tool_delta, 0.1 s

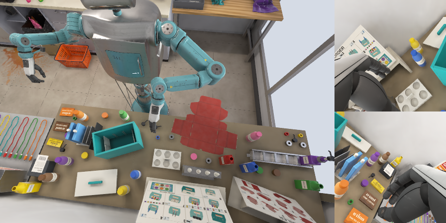R -786 804 556, 0 100 0, -14 0 -99, 17, tips 15 31 124, 21 63 125, 4 62 125. L -75 805 276, 0 100 0, 14 0 99, 96, tips 15 12 123, 21 -106 124, 4 -106 125. Base. Camera 1205, -1 93 38, 100 1 0

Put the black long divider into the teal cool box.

R501499500500500500499t500500499i500500500m500500500 L500501500 B516471506
